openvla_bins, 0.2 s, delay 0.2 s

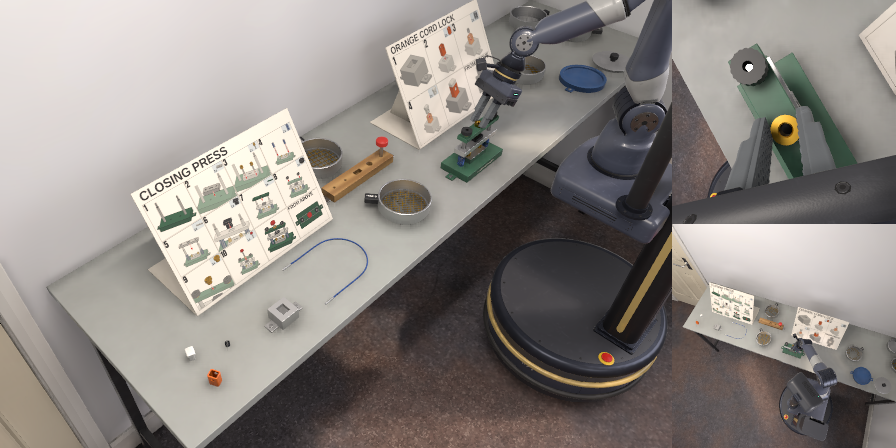R 380 -275 1578, -38 79 48, -52 -61 60, 23. Base. Camera 1060, 0 -71 -71

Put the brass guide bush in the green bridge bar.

128 124 124 128 128 128 88 128 128 128
